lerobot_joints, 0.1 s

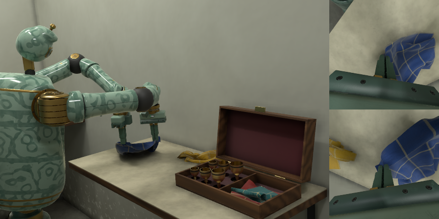R joints 98 12 -93 67 120 -103 41, 589 -61 86, 1 -2 -100, -73 68 -2, 2. L joints 122 2 -119 95 130 -73 51, 445 -28 101, 0 0 -100, 80 60 0, 2. Torso joints 261. Base. Camera -373 -1504 586, 57 80 -21, 80 -59 -8
{"right_j1.pos": 97.5, "right_j2.pos": 11.6, "right_j3.pos": -93.1, "right_j4.pos": 66.8, "right_j5.pos": 119.6, "right_j6.pos": -103.4, "right_j7.pos": 40.8, "right_grip.pos": 2, "left_j1.pos": 121.5, "left_j2.pos": 1.6, "left_j3.pos": -118.8, "left_j4.pos": 95.4, "left_j5.pos": 130.5, "left_j6.pos": -72.9, "left_j7.pos": 50.8, "left_grip.pos": 2, "t1.pos": 261.4, "forward.pos": 0.0, "left.pos": 0.0, "turn_left.pos": 0.0}

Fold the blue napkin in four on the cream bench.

{"right_j1.pos": 99.6, "right_j2.pos": 13.1, "right_j3.pos": -92.9, "right_j4.pos": 68.9, "right_j5.pos": 122.1, "right_j6.pos": -105.5, "right_j7.pos": 42.3, "right_grip.pos": 5, "left_j1.pos": 123.4, "left_j2.pos": 0.2, "left_j3.pos": -117.6, "left_j4.pos": 94.4, "left_j5.pos": 133.6, "left_j6.pos": -74.4, "left_j7.pos": 53.0, "left_grip.pos": 0, "t1.pos": 261.4, "forward.pos": 0.0, "left.pos": -0.1, "turn_left.pos": 0.0}
